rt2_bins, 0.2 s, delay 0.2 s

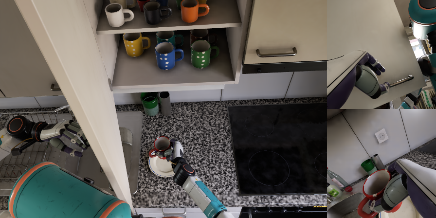R 543 -128 176, 48 77 -42, 85 -53 0, 70, tips 15 4 123, 21 91 122, 4 87 123, -13 87 119, -28 86 105. L 277 79 600, -41 -76 -50, -14 60 -79, 29, tips 15 -26 122, 21 -69 123, 4 -70 123, -13 -69 119, -28 -72 108. Camera -185 -243 1362, 62 8 -78, 2 -100 -8

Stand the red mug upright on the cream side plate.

0 129 127 112 128 128 127 106 128 128 128 128 128 128 128 128 128 128 128 128 128 128 128 129 127 128 128 128 128 176 128 128 128 128 128 128 128 128 128 128 128 128 128 128 128
